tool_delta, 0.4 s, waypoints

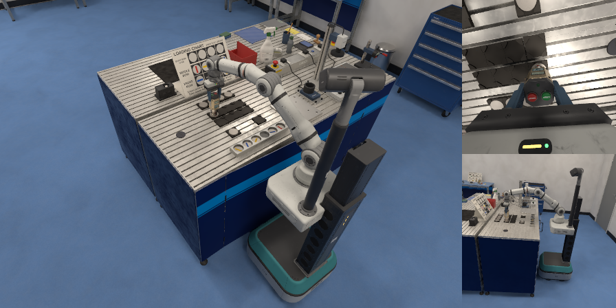R -65 1032 1452, 0 100 0, -84 -1 -54, 54. Base. Camera 2071, 2 72 69, 100 -3 0

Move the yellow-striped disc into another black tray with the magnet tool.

R507501486500499500490 B500500500
